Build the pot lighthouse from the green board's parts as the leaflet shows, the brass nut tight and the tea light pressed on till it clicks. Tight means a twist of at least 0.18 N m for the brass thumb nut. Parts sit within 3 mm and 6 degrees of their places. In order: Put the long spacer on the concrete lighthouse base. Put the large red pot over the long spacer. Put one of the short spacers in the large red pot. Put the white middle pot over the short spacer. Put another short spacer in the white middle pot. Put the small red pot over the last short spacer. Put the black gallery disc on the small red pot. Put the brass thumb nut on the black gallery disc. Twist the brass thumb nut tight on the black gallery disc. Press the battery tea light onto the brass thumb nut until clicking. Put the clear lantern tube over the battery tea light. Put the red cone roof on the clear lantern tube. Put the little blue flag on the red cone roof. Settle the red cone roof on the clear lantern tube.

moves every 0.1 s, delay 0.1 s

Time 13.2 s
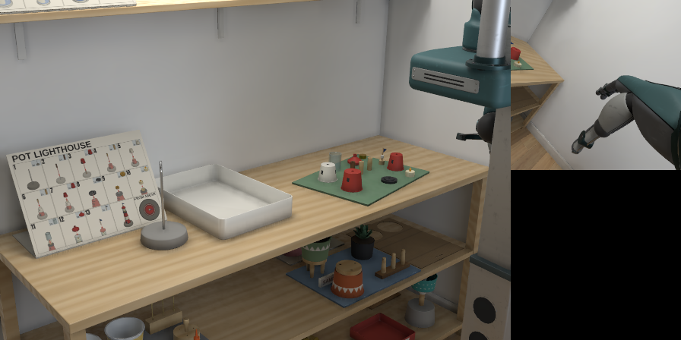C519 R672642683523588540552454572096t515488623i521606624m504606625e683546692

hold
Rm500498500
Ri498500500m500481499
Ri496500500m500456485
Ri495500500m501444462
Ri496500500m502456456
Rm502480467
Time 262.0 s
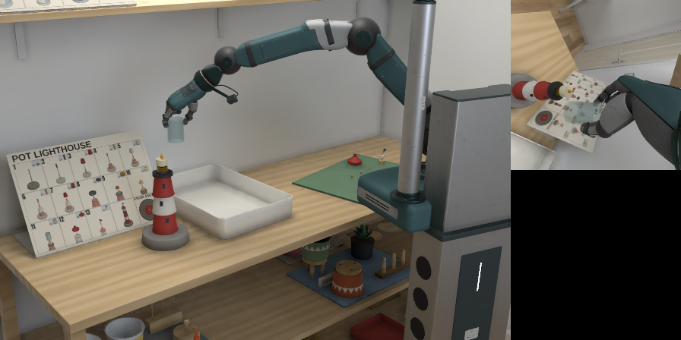C519 R444620690470583548415500447027t515517624i515575625m506545563e569558675

hold
hold
hold
R501499500
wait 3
R496501495500499499500
R490502489500498499500
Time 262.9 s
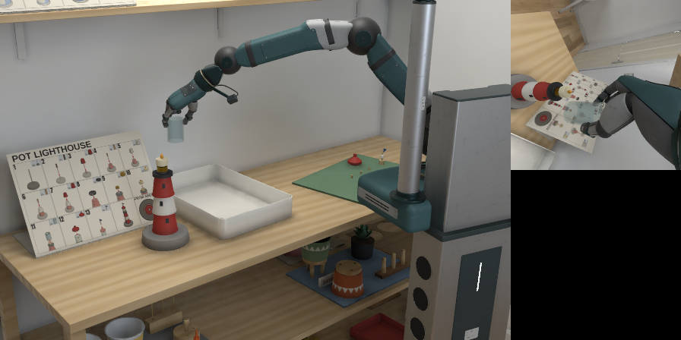C519 R444620689470583548415500447027t515517624i515575625m506545563e570558675

R484504482500497499500
R481505479500496499500
R484510482
R490515488500498500500
R496519494
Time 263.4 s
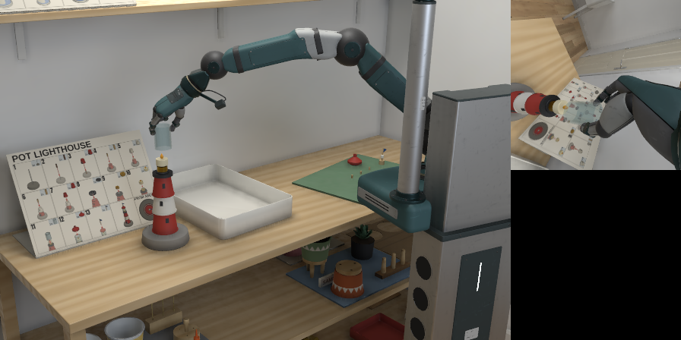C519 R436625680470583546418502442027t515517624i515575625m506545563e561566673

R499521498
R501522499
R500521500
R500518500
R501514500t502510499i501491499
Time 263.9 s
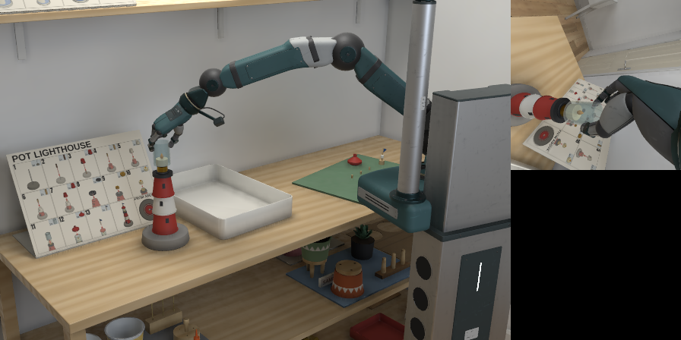C519 R435636680469583546418502442027t515517624i515575625m506545563e559568673

R501508499
hold
hold
Rt500510498
hold
R500500501501499501500
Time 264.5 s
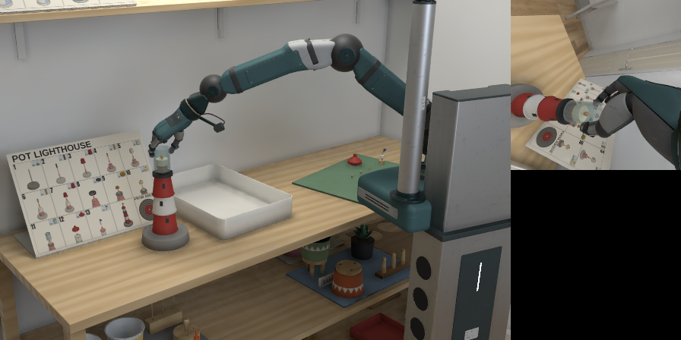C519 R435639679469583546419502442027t516517625i515575626m506545563e558568672

hold
R501500500501499501500
R501501500501499501500
hold
R500502501
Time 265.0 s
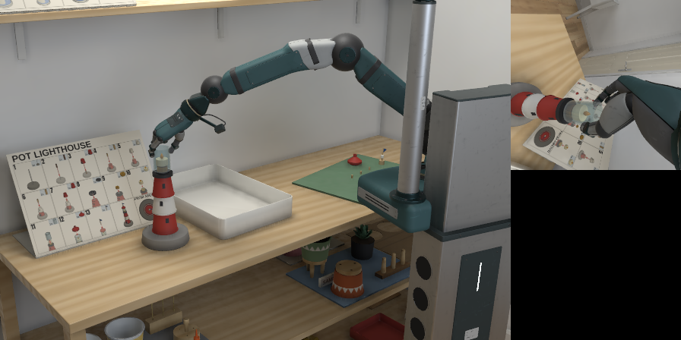C519 R435639679467582547419501441027t516518624i515575626m506545563e559568672

R500504500
R500504500
R500502500
hold
hold
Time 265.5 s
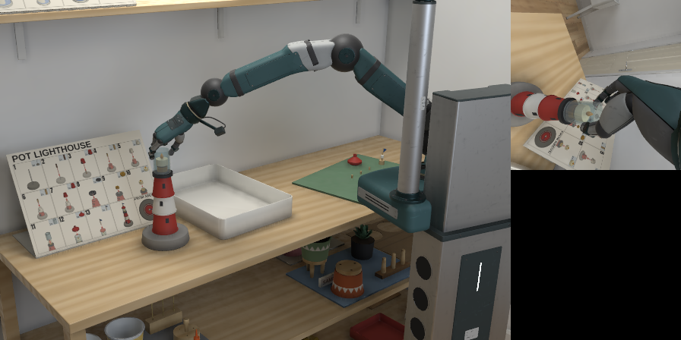C519 R435640680467582547419501441027t516518624i515575626m506545563e558569672

hold
R500500501t500508499i501493499
Rt500503500i500498500
Rt500499500i500501500
Rt500497500i500503500
Rt500495500i500505500
Rt500494500i500506500m500499505
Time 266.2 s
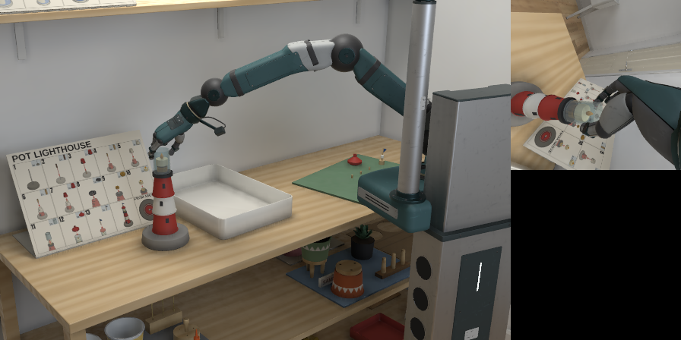C519 R435640680467582547419502441031t516515624i515578626m506545563e558569673

R500500500t500497500i500504500m500500506
Rm500500507
Rm500500506
Rm500499505
hold
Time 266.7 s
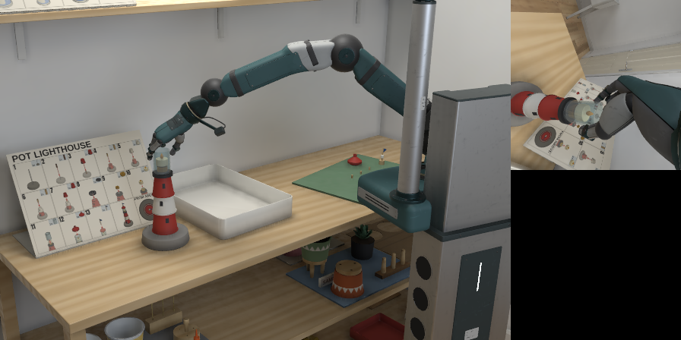C519 R435640680467582547419502441036t516512624i515582626m506544571e558569673

Rt499500500m500500502
hold
R501499499
R503496496500499501500
R507491491500498501500
R512485484500497500500
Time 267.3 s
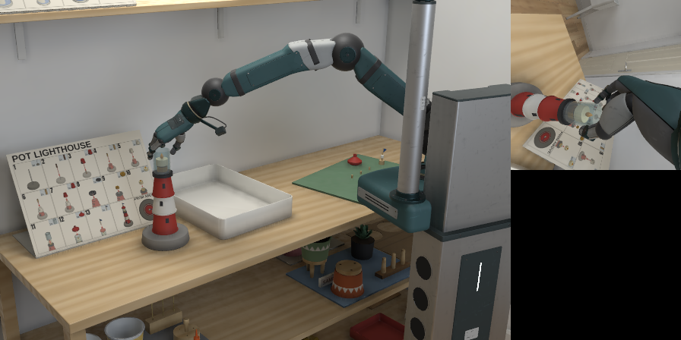C519 R436639678466581547420501440036t515512624i515582626m506544574e560567672

R518480479500497500500t500506500i500495500
R527479481500497500500t500512500i500489500
R534481489500498499500t500512500i500488500
R536491509500501499500t500510500i500492500
R535503528500505499500t500502500i500495499m500500499
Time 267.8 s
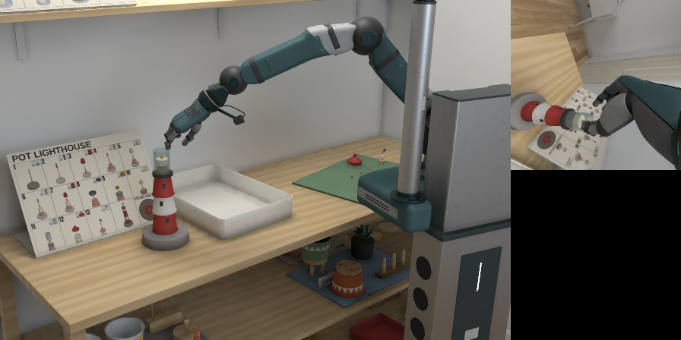C519 R451630672464581546422501437019t515523624i515571626m506544574e574555670

R534510538499507500500t500501500i500496500m500500501
R533511540500507500500m500500501
R532511541500507499500t501504499i501494499m500500499
R531511542500508499500t500502500i500497500m500500499
R531511542500509500500t500506499i500494498m500500498
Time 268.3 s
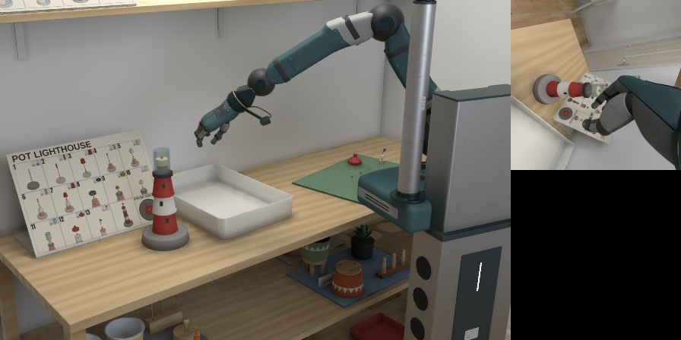C519 R470636693471582550414501448013t515526624i516565625m506543573e585548675

R532511542500509500500t500500501i499500500m500500501
R533511542500509499500i500503500
R532511542500509499500
R532512542500509499500
R532511543500510500500
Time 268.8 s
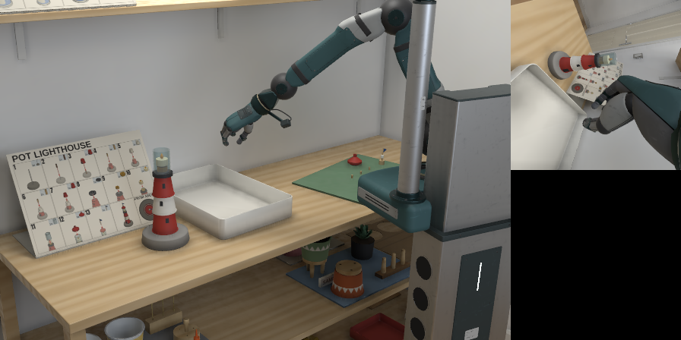C519 R488642714480582554407501463014t515526625i516567625m506543574e593545679

R532511543500510500500i499500500
R532511542500510500500
R532511542500510500500
R533511543500511499500
R533512543500511499500
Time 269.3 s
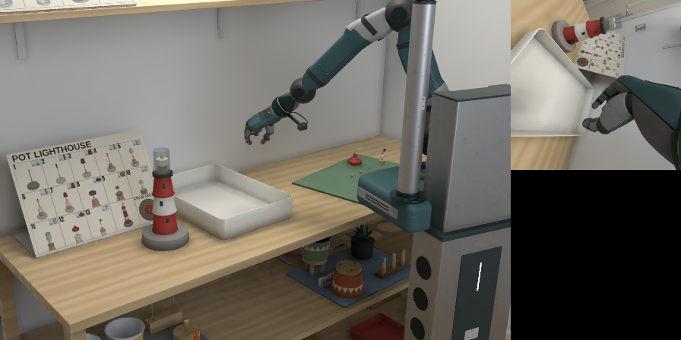C519 R505648736491582556402501482014t515526625i515567625m506543574e597544684

R533511543501511500500
R533511543501511500500
R533511542500511500500
R533512542500512500500
R533511543500512500500
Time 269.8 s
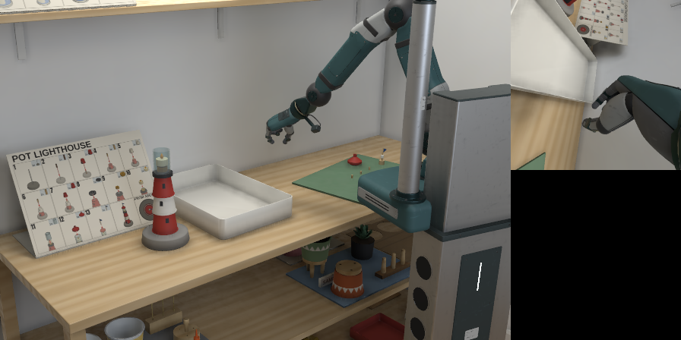C519 R521654755501582557400500501014t515526625i515567625m506543574e598545689

R533511543500511499500
R533511543501511500500
R534511543501511500500
R534511543500511500500
R533511542500511500500
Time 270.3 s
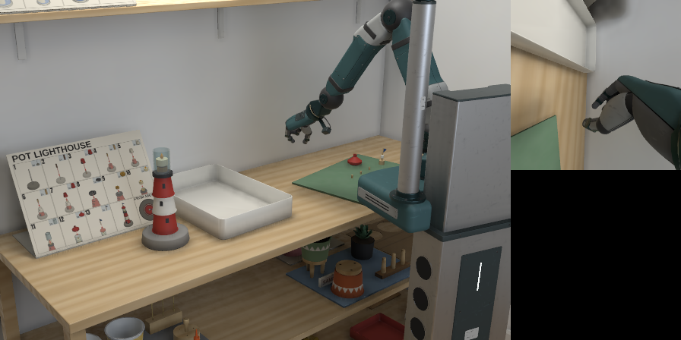C519 R541661779514582555403500524014t515526625i515567625m506543574e599549701

R533511542501510500500
R533511543501510500500
R534511542500510500500
R534511542500510500500
R533511542500509500500
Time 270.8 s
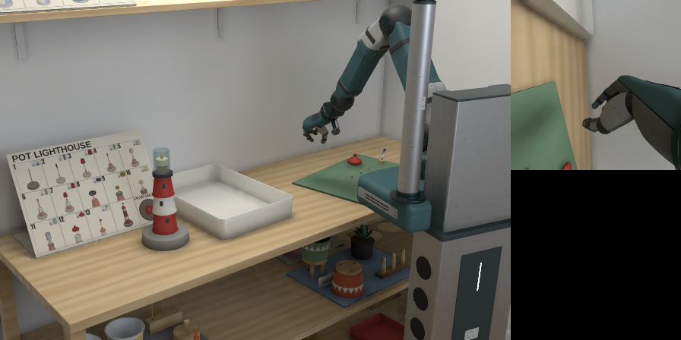C519 R559667801525582551410500543014t515526625i515567625m506543574e600554714

R533511542500509500500
R534511541501509500500
R534511541501508500500
R533511541501508500500
R533512541500508500500
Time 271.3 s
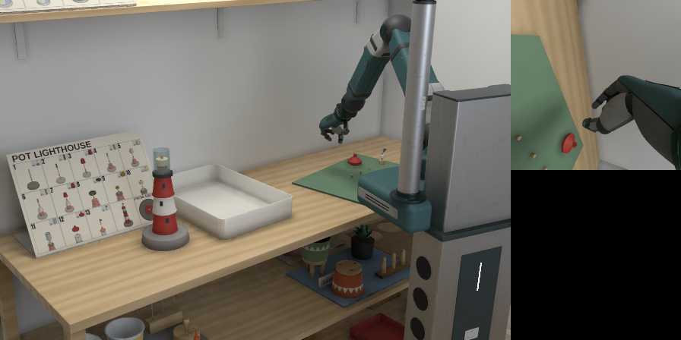C519 R577673823533582547418500557014t515526625i515567625m506543574e604563727

R532512541500507500500
R531515539501507500500
R529519536501506500500
R522524527501504500500
R514526517501503500500
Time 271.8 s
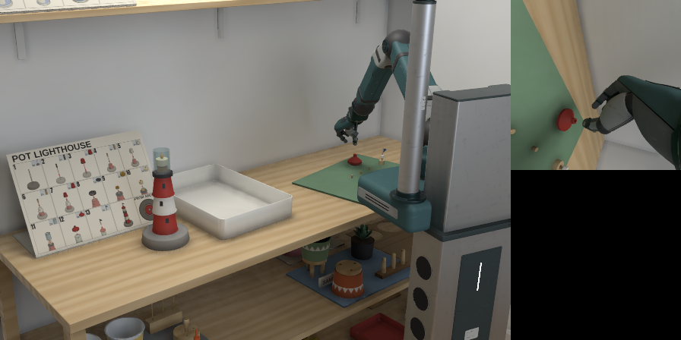C519 R593683842538582542425500566014t515526625i515567625m506543574e609577740

R508521509
R504514505
R502507502500500500500
hold
hold
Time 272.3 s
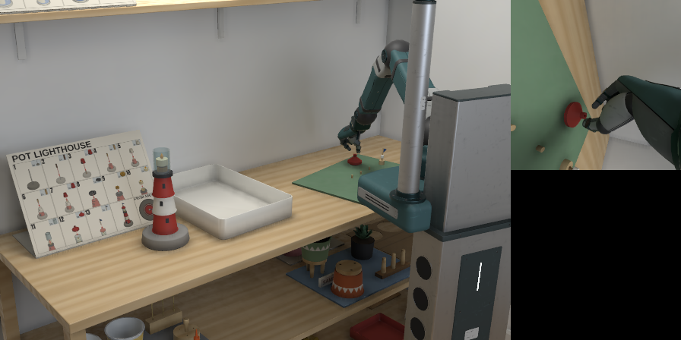C519 R595690845539582542426500568014t515526625i515567625m506543574e610582744

hold
hold
hold
R499500500
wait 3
R502504502
R503508504
R504510505500501500500
R504511505
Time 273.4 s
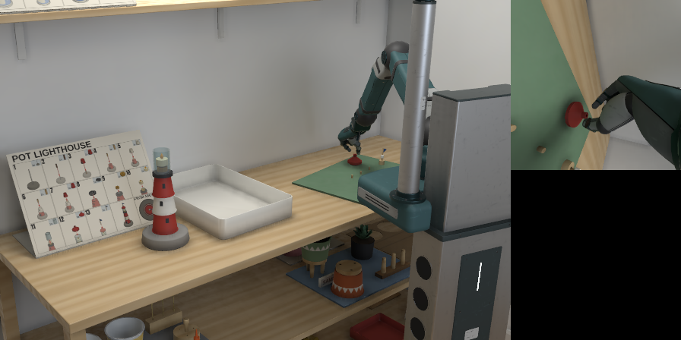C519 R596692846539582542427500568014t515526625i515567625m506543574e610585745

R504509504
R503507503
R501504502
hold
hold
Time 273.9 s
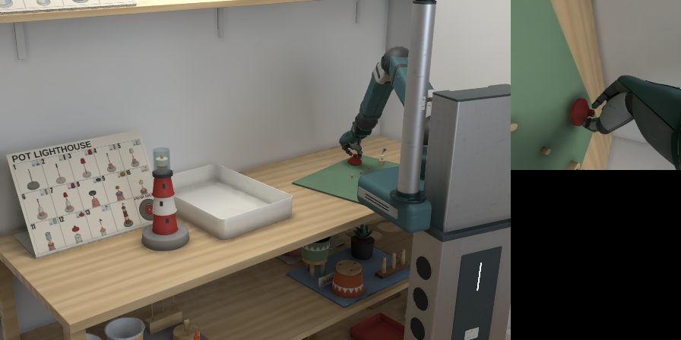C519 R598696848540582542427500569014t515526625i515567625m506543574e610588747

Rt500507499i500496500
hold
Ri500496500
Rt500504500i501495500
hold
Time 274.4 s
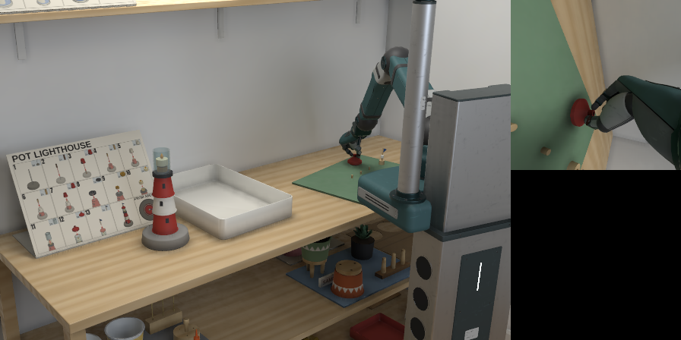C519 R598696848540582542427500568006t515533624i515563625m506543574e610588747

Rt500503500i501495500
Rt500504500i500495500
Rt500501500i500499500
Rt500504498i500495498m500500499
Rt501508497i502492497m500500497
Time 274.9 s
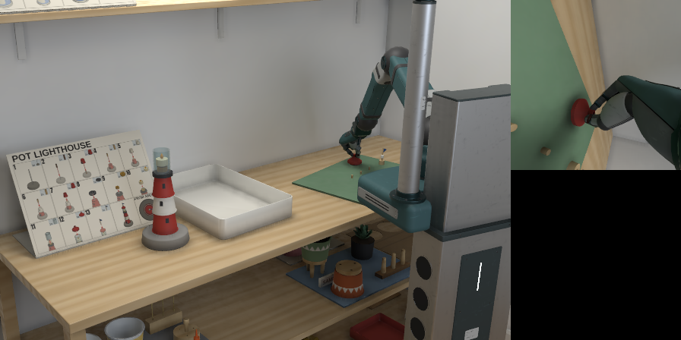C519 R598696848540582542427500568003t515534624i516560626m506544574e610588747

Rt501509497i501492497
Ri501492498m500500497
Rm500500497
Rm500500497
Ri501492497m500500497
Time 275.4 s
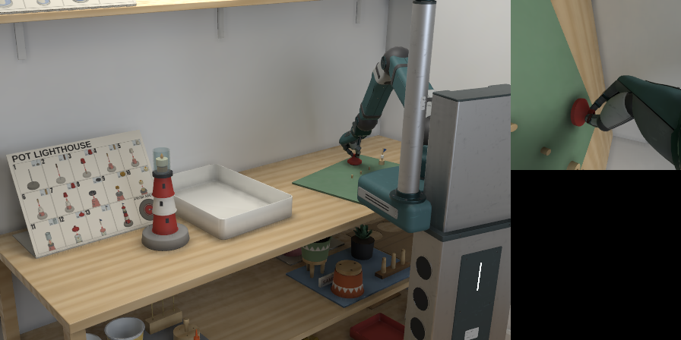C519 R598696848540582542427500568001t516535624i516559625m506544569e610588747

hold
Rm500500497
R500499500
R500495500
R500489500m500500497
R500481499
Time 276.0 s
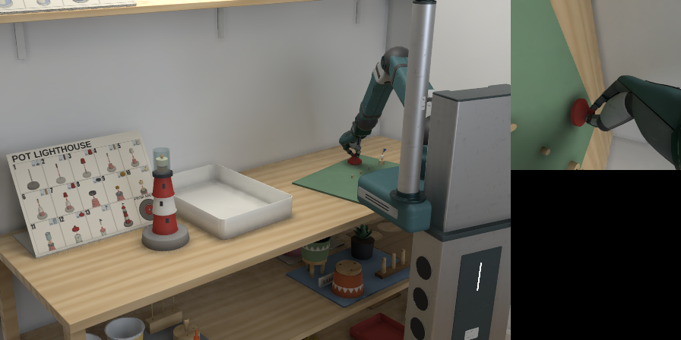C519 R598694848540582542427500568001t516535624i516558625m507544566e610586746

R499475498
R493469492500499500500m500501498
R485466484500497500500
R475471473500495500500
R469480465499494500500
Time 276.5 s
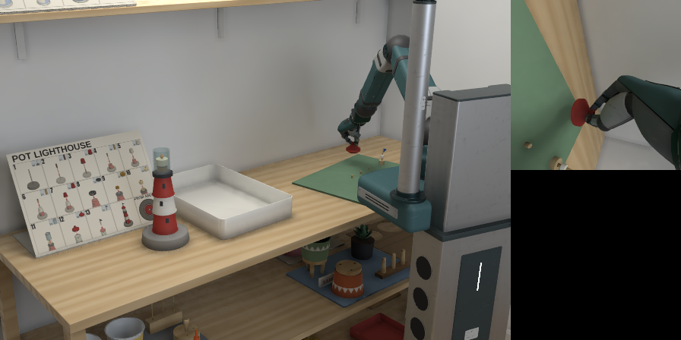C519 R593679843538582543425500566002t516535624i516558625m507545563e609573737

R465485463499493500500
R464487462500492500500
R464487461500492500500
R464486462499492500500
R463486462499492500500
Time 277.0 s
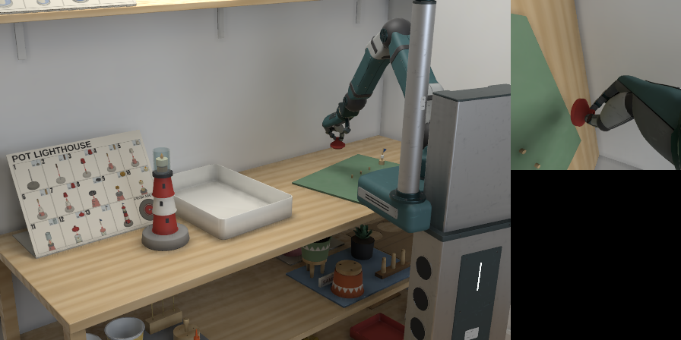C519 R573671822532582548416500555002t516535624i516558625m507545563e603561724

R463487461500491500500
R463487461500491500500
R462486461499491500500
R462486461499490500500
R463486461500490500500
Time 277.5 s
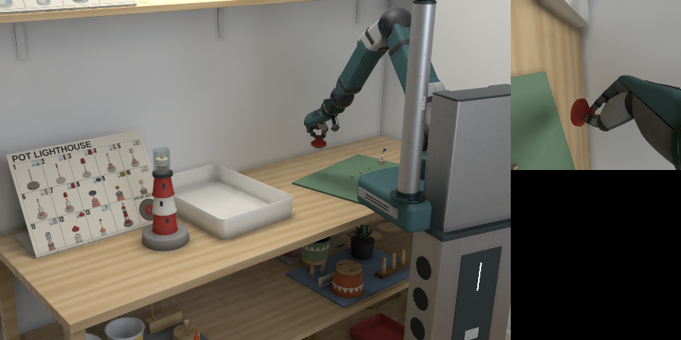C519 R553663802523582553408500539002t516535624i516558625m507545563e599553711

R463486461500490500500
R463486461499490500500
R463487460499490500500
R462486460500489500500
R462486461500489500500
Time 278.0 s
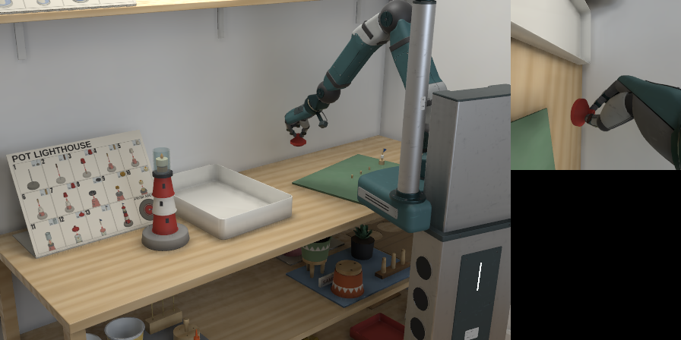C519 R534655781512582556402500521002t516535624i516558625m507545563e597548699

R462486461499489500500
R462486460499489500500
R463487460500489501500
R463486460500490501500
R462486460499490500500
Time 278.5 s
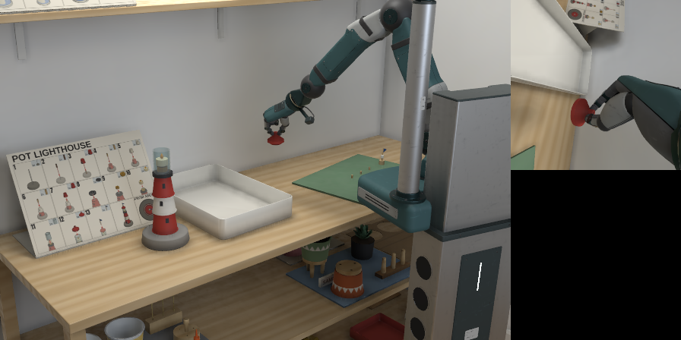C519 R516649763502582558400500502002t516535624i516558625m507545563e596546692

R462486460499489500500
R463486460500489500500
R463486460500490501500
R463486459499490501500
R463486459499490500500
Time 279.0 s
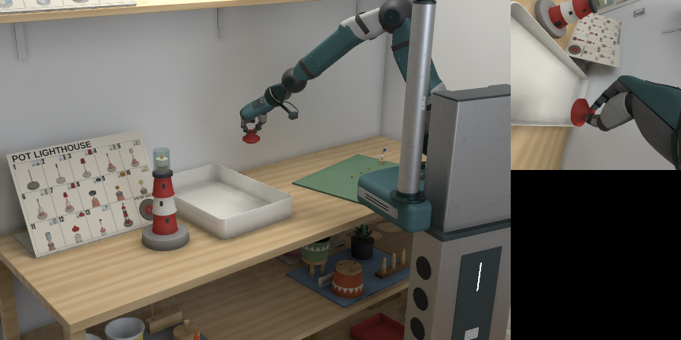C519 R495641742491582557401500483002t516535624i516558625m507545563e593546686

R463486460500490500500
R464486460500491500500
R464486460500491501500
R464486460500491501500
R464486460500492500500t499508498
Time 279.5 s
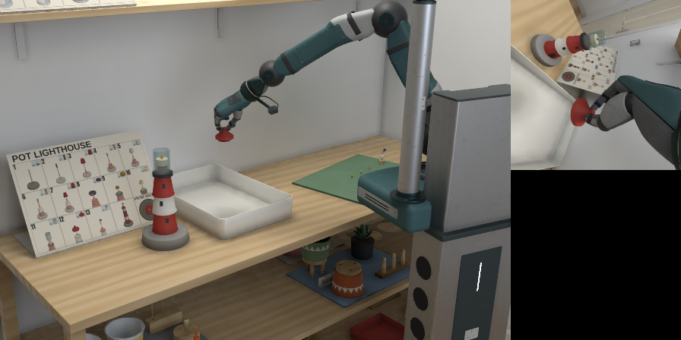C519 R473632719480582554407501464002t516535624i516558625m507545563e585549681

R464486460499492500500
R464486460500492501500
R464486460500492501500
R464486460500493501500
R464489460499493500500
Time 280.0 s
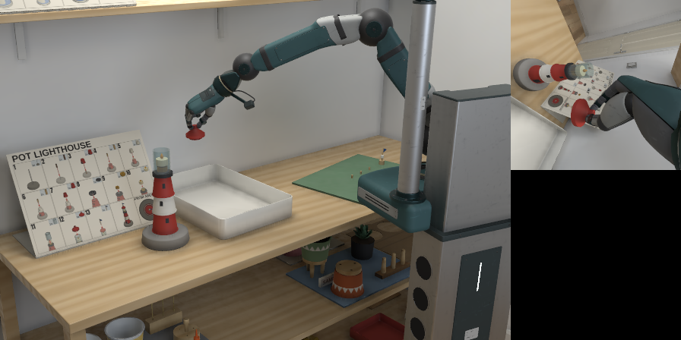C519 R453625699472582550413501451002t514535624i516558625m507545563e574555677

R466492461500493500500
R470497465500494501500
R475502471500496501500
R485507482500497501500
R493510492
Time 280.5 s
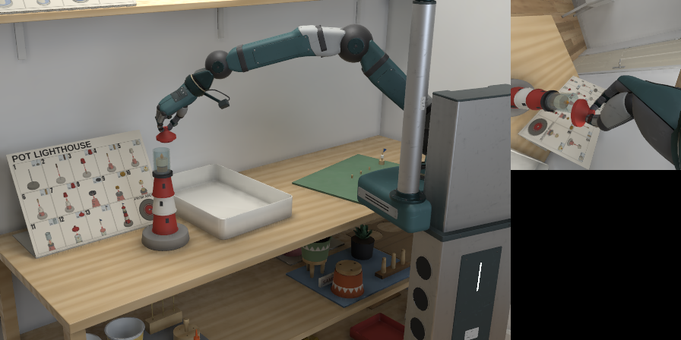C519 R437623682468582547418501442002t514535624i516558625m507545563e563563673

R499506497t501508498
R500502499
hold
hold
hold
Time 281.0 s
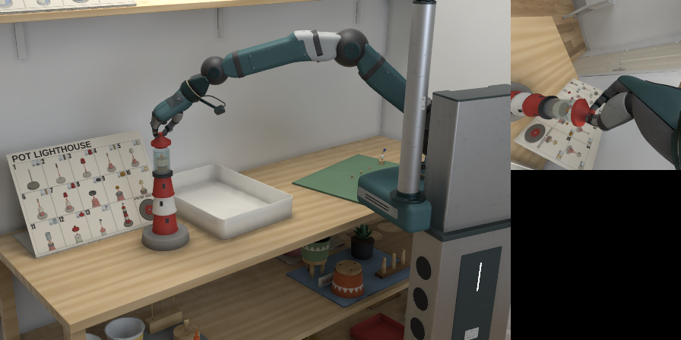C519 R435626680467582547419500441002t514535624i516558625m507545563e561565673

R501499500
hold
R502499500
hold
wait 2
Rt502508498
